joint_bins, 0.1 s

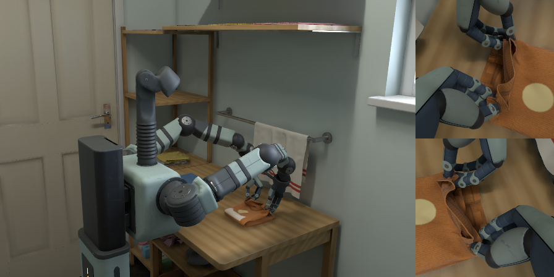R joints 115 10 50 65 47 -45 -50, 550 -65 54, -53 -1 -85, 72 53 -45, 0, tips 14 35 103, 17 48 105, 3 46 104, -11 42 102. L joints 119 6 42 68 33 -49 -39, 544 41 58, -53 1 -85, -70 55 45, 0, tips 14 -35 103, 19 -48 105, 3 -47 105, -11 -42 102. Torso joints 567. Base. Camera -518 -1143 726, 56 79 -25, 82 -58 1

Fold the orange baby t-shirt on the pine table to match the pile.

125 125 125 122 128 122 127 0 128 128 128 128 128 128 128 128 128 128 128 128 125 126 126 122 128 123 129 0 128 128 128 128 128 128 128 128 128 128 128 128 128 128 128 128
